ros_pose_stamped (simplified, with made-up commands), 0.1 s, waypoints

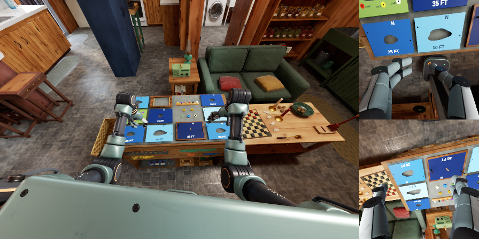R 545 -195 287, 15 0 -99, 0 100 0, 126, tips 0 -75 146, 12 74 147, -12 74 147. L 503 305 219, 0 0 -100, 0 -100 0, 34, tips 0 29 145, 12 -22 146, -12 -22 146. Base. Head 6 55. Camera 126 8 872, 57 6 -82, 10 -99 0
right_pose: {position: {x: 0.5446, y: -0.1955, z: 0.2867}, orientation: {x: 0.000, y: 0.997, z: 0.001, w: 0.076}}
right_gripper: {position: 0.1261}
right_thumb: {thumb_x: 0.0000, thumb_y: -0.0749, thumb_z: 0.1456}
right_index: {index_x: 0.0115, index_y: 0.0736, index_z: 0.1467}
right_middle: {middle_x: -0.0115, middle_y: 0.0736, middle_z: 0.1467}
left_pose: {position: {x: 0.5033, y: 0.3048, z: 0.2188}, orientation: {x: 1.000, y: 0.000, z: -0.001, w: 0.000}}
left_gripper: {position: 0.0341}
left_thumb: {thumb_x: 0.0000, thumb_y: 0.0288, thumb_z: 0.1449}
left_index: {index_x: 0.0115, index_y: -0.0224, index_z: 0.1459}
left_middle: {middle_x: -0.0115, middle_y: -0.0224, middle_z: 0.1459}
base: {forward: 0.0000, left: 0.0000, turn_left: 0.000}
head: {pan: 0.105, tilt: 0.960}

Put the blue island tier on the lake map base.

right_pose: {position: {x: 0.5434, y: -0.1959, z: 0.2869}, orientation: {x: 0.000, y: 0.997, z: 0.000, w: 0.071}}
left_pose: {position: {x: 0.5026, y: 0.3051, z: 0.2194}, orientation: {x: 1.000, y: 0.000, z: -0.001, w: 0.000}}
left_gripper: {position: 0.0244}
left_thumb: {thumb_x: 0.0000, thumb_y: 0.0262, thumb_z: 0.1452}
left_index: {index_x: 0.0115, index_y: -0.0254, index_z: 0.1467}
left_middle: {middle_x: -0.0115, middle_y: -0.0254, middle_z: 0.1467}
